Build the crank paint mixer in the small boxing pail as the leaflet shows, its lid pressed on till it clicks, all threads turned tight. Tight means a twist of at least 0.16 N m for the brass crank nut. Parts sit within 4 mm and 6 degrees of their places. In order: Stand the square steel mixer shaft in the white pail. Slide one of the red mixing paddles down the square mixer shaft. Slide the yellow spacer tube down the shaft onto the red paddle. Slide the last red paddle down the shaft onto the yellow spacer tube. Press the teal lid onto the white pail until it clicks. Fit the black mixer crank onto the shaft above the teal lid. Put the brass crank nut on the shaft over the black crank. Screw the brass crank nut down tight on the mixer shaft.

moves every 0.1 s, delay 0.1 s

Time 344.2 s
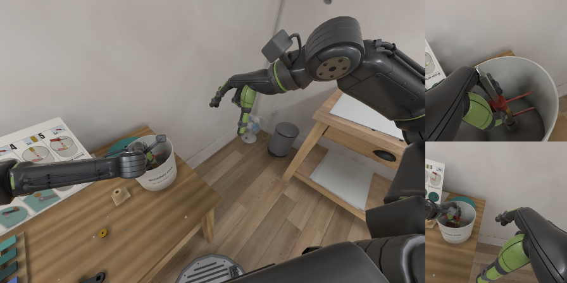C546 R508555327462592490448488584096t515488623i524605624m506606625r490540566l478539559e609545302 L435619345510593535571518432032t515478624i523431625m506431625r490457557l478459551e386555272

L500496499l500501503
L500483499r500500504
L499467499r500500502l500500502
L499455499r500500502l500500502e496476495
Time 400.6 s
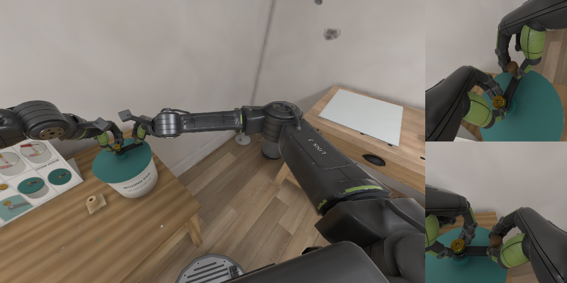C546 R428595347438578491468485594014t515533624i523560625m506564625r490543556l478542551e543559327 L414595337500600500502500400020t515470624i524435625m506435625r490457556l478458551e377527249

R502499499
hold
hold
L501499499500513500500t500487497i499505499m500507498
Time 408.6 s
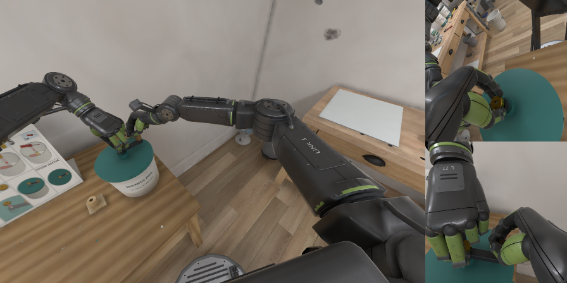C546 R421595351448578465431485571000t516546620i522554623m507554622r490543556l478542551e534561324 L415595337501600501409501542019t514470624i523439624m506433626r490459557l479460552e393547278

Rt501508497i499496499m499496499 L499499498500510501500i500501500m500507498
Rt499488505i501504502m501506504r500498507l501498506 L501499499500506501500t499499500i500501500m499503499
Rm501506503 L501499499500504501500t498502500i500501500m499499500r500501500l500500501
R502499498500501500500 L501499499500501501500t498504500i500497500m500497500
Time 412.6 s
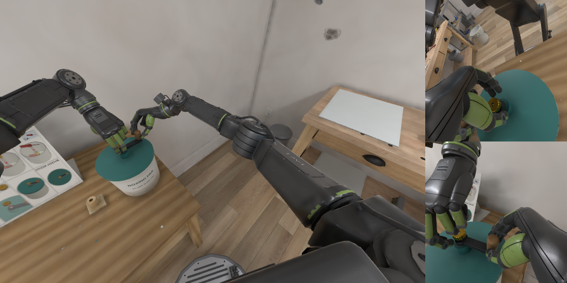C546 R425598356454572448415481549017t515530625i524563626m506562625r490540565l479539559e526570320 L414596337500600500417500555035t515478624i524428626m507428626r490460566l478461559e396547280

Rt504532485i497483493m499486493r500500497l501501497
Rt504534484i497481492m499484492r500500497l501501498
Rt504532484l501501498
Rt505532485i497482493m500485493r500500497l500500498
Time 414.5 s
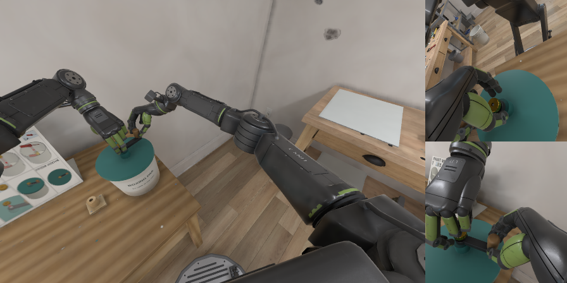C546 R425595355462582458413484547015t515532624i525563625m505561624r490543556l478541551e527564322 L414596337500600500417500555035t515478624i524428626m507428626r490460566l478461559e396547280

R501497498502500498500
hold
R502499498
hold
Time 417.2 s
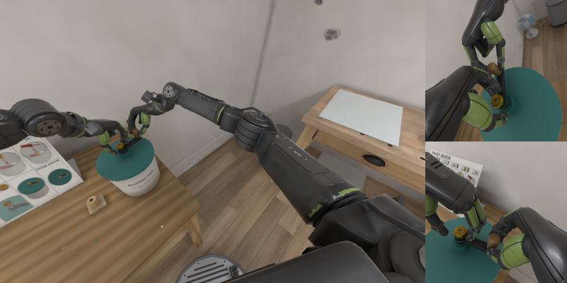C546 R425595355464584459413485547015t515533623i523563625m507561625r490543556l478541551e527564322 L416596338500600500491500400037t515479624i524427626m507427626r490460566l478461559e375535250

L502499501500457500500e506515520
Rt504530487i498482493m499487494 L502498501500457500500
L502498500500474500500
Rt503529487 L502498500
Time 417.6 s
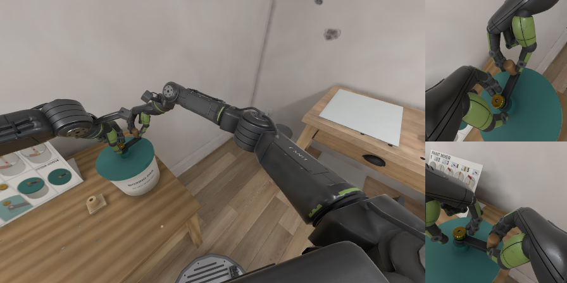C546 R425595355464584459413485547015t515533623i524563625m507562625r490543556l478541551e527564322 L417595339500600500543500410037t515479624i524427626m507427626r490460566l478461559e378538257

L501499499500499500500
Rt503528488i497483493m499488494
hold
Lt500498500i500502500m500502500
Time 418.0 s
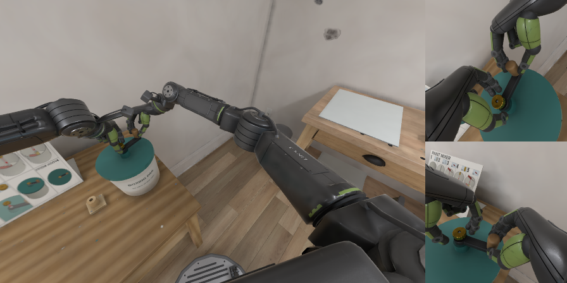C546 R425595355464584459413485547015t515532623i525562625m507562624r490543556l478541551e527564322 L417595339500600500544500410037t515479624i524427626m507427626r490460566l478461559e378538258

L502499499500501500500t500494500i500506500m500506500
L501499499500503500500
Rt505529488 L500498499500504500500t500495500i500506500m500506500
L501498499500504500500t500496500i500504500m500501499
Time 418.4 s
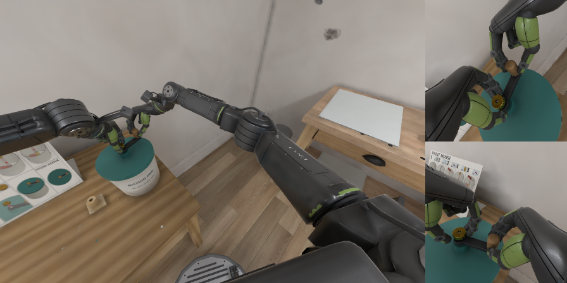C546 R425595355464584459413485547015t514532624i525562625m507562624r490543556l478541551e527564322 L416595339500600500541500409026t515474624i524433626m507432626r490460566l478461559e378538257

L502499499500505500500t500498499i500502499m499503498
L502499499500505500500t500493498i499504499m499505498r500500498l501499498
L501498498500515500500t501487496i499506498m499508497r500500497
L501498498500531500500t501486496i499507498m500508497l501499497e491502483
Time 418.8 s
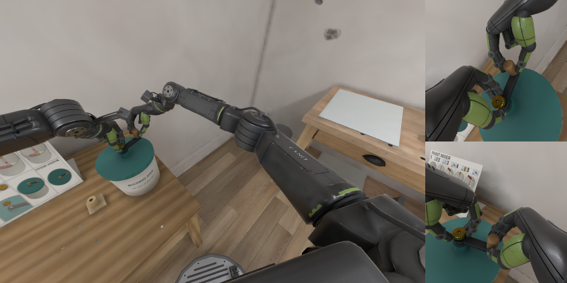C546 R425595355464584459413485547015t515532624i525562625m507561624r490543556l478541551e527564322 L416596339500600500528499404021t516470624i524435625m506434625r490460564l479460558e376539254

L500498498501540500500t501486496i499509498m500509497r500500497
L500498498501540500500r500500497l500500498
L500498499501538500500t500487496l500500498
L500498500501538500500r500500497l500500498e499507500
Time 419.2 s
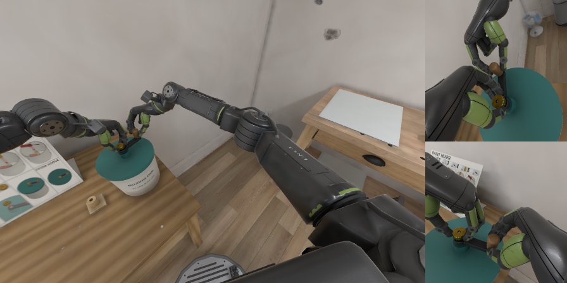C546 R425595355464584459413485547015t515532624i525562625m507561624r490543556l478541551e527564322 L416596339500600499477499403020t516470624i524435625m506434625r490460561l479460555e374541249

L500498500501537500500l500499498
L501498499500537500500e505507513
L501498499500540501500t500488497i499507498m500508498r500499498l500499498
L501499500501545501500r500499498l500499498
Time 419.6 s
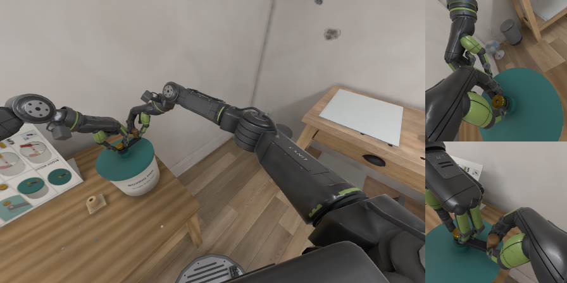C546 R425595355464584459413485547015t515532624i525562625m507561624r490543556l478541551e527564322 L416595339500600499428500431020t516470624i524436625m506434625r490460559l478459553e374544251

L501499500500550500500t499489497m500507498
L501499499500552500500t499490497i499506498r500499499e529507545
L501499499500553500500t499491498i499505499m500505498
L501499499500554501500t499492498i499504499r500499499
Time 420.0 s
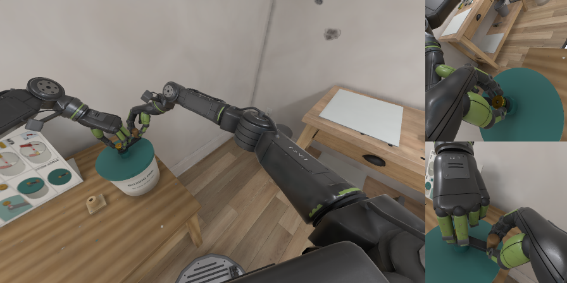C546 R425595355464584459413485547015t515532624i525562625m507561624r490543556l478541551e527564322 L416595339500600500400500499020t515470624i524436625m506435626r490459557l478458551e383548266

L502499499500546501500r500499499
L502499499500527501500t499493498
L501499498500512501500t500496499i500502499m500503499
L500499498500506501500t500499500i500501500m500501500
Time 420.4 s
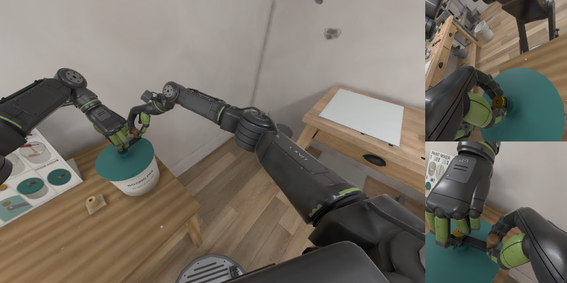C546 R425595355464584459413485547015t515532624i525562625m507561624r490543556l478541551e527563322 L415595339501600500415501553021t515471624i524436625m506435625r490458556l478458551e398549282

Rt505530487m498488495 L500499498500494501500t500501500i500498500m500498500r500501500e499497500
R502499498 L501499498500470501500t499503500i500496500m500496500
L500499498500451501500t500506500i500492500m500493500r500501502l500501501
L500498497501443500500t500506500m500495500r500501504l500500503e457498454
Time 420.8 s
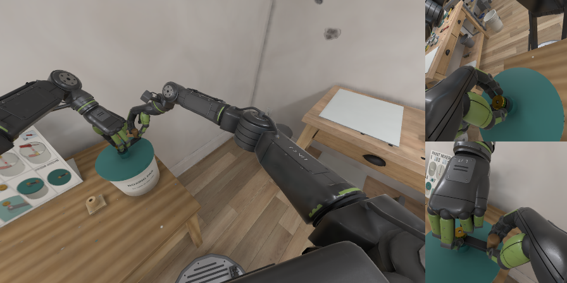C546 R425595355464584459413485547015t515532624i525562625m506561624r490543556l478541551e527564322 L415596339499600499401499517028t515475624i524432625m506431626r490459557l478459551e388549273

L501498497501443500500t500504500i500496500l501502505
L502497497501446499500r500501506l501501503
L503497499501449499500i500501500l501502504e481490466
L504497500501455499500r500500504e489482475
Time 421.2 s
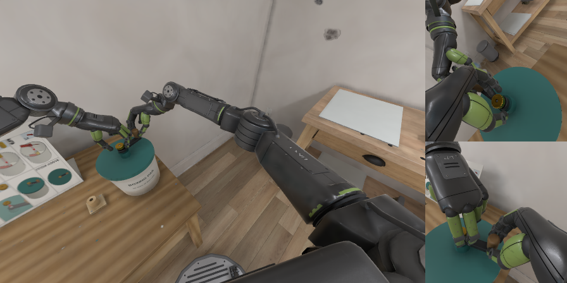C546 R425595355464584459413485547015t515532624i525562625m506561624r490543556l478541551e528564322 L416595339499600499415499447036t515478624i524428625m506428626r490460562l478460556e378547258

L503498499501461499500r500500502e494481482
L502499498500463500500r500500502l500500502
L503498499500464500500
L503498499500464499500
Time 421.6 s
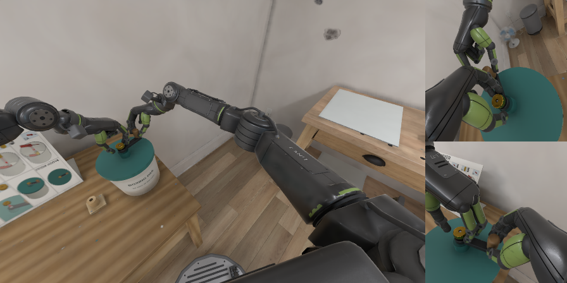C546 R425595355464584459413485547015t515532624i524562625m506561624r490543556l478541551e527564322 L416595339499600500467500406035t515479624i524429625m506428626r490460566l479461559e374537249

L503499499500464499500e503501507
L503500500500460500500e503515514
L502500500499454500500e508518524
L501498501500460500500
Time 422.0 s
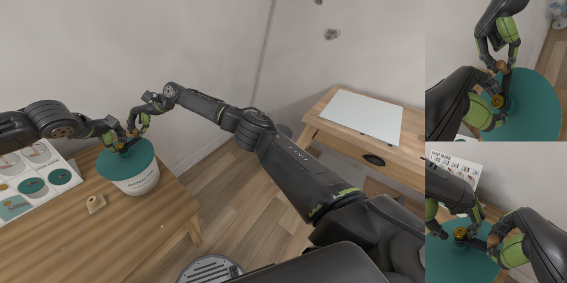C546 R425595355464584459413485547015t515532624i524562625m506561624r490543556l478541551e527564322 L416596339500600500518500402035t515479624i524429625m506428626r490460566l479461559e375539252

L502498500500479501500
L502498499500494501500
hold
hold
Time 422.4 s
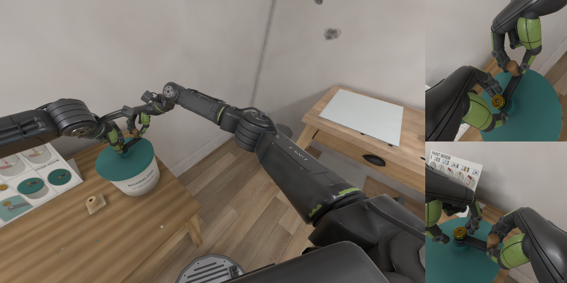C546 R425596355464584459413485547015t515532624i524562625m506561624r490543556l478541551e527564322 L416595339500600500545500411035t515479624i524429625m506428626r490460566l479461559e378541258

L501499500500502500500t500495500i500505500m500505500
L501499501500504500500
L501499501500505500500i500506500m500505500
L501499499500505500500t500496500i500504500m500505500
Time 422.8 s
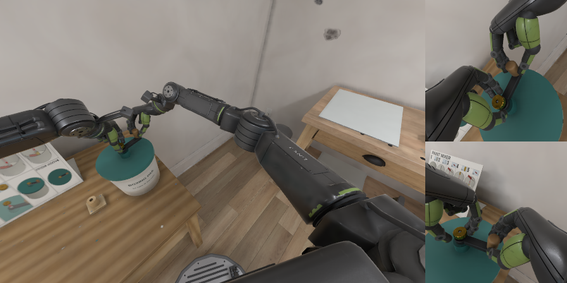C546 R425596355464584459413485547015t515532624i524562625m506561624r490543556l478541551e527564322 L416596339500600500540500408026t515474624i524433626m506432626r490460566l479461559e377541257

L501498499500504500500t500496500
L501498499500507500500t500499500m500501500
L501499498500522500500t500494498i499504499m500503498r500499499l500500499
L501499498500537500500t501488497i499507498m500506497r500500497l501500497e491502482
